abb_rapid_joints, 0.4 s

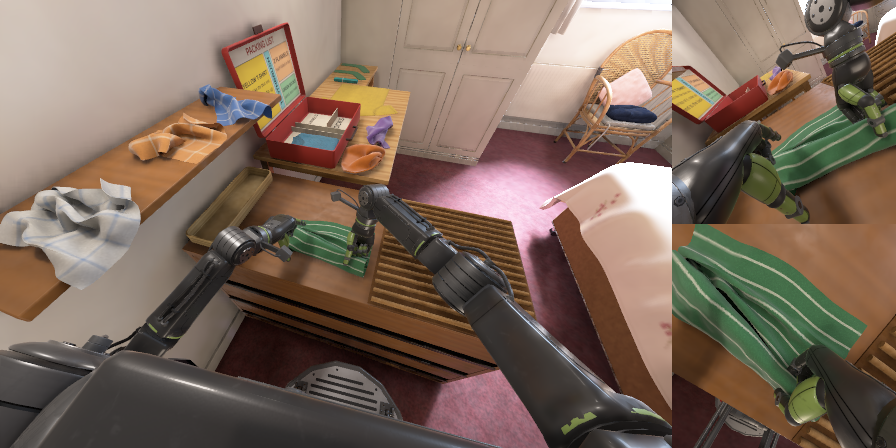R joints 58 -5 -61 43 63 -94 50, 444 57 716, -81 18 -56, 57 -2 -82, 0, tips 18 40 119, 18 55 121, 6 45 62, -10 43 56, -22 42 51. L joints -1 34 -10 122 26 -58 21, 458 216 770, 24 -18 -95, -95 14 -27, 72, tips 15 12 123, 15 -106 124, 6 -44 74, -10 -41 66, -22 -39 60. Torso joints 351. Base. Head 12 50. Camera 97 18 1315, 63 13 -77, 21 -98 0
T_ROB_R: MoveAbsJ [57.7,-5.2,-60.9,42.8,63.1,-93.7,49.7], vmax, fine, tool0;
T_ROB_R: g_MoveTo 0.0;
T_ROB_R: Set_thumb [17.9,39.6,119.3];
T_ROB_R: Set_index [17.9,55.1,120.8];
T_ROB_R: Set_middle [6.0,45.4,62.4];
T_ROB_R: Set_ring [-10.4,42.8,55.9];
T_ROB_R: Set_little [-21.8,41.5,51.0];
T_ROB_L: MoveAbsJ [-0.7,33.8,-10.3,121.5,25.8,-57.6,20.9], vmax, fine, tool0;
T_ROB_L: g_MoveTo 72.1;
T_ROB_L: Set_thumb [15.0,12.3,123.0];
T_ROB_L: Set_index [15.0,-105.7,123.7];
T_ROB_L: Set_middle [6.4,-43.9,74.2];
T_ROB_L: Set_ring [-10.0,-40.6,65.9];
T_ROB_L: Set_little [-21.6,-39.0,59.8];
Set_torso [351.3];
Set_base [0.0,0.0,0.0];
Set_head [11.9,50.0];

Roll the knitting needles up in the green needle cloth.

T_ROB_R: MoveAbsJ [59.3,-4.1,-64.9,43.9,67.2,-92.3,51.0], vmax, fine, tool0;
T_ROB_R: g_MoveTo 58.4;
T_ROB_R: Set_thumb [15.1,-7.3,124.1];
T_ROB_R: Set_index [15.0,100.7,124.9];
T_ROB_R: Set_middle [6.0,42.8,71.1];
T_ROB_R: Set_ring [-10.4,40.8,63.2];
T_ROB_R: Set_little [-21.4,40.0,56.3];
T_ROB_L: MoveAbsJ [-0.7,33.8,-10.3,121.5,25.9,-57.6,20.9], vmax, fine, tool0;
T_ROB_L: g_MoveTo 72.4;
T_ROB_L: Set_thumb [15.1,12.4,123.0];
T_ROB_L: Set_index [14.9,-105.7,123.7];
T_ROB_L: Set_middle [6.4,-44.0,74.5];
T_ROB_L: Set_ring [-10.1,-40.5,66.0];
T_ROB_L: Set_little [-21.4,-39.0,59.9];
Set_base [0.1,0.0,0.0];
Set_head [11.8,50.0];
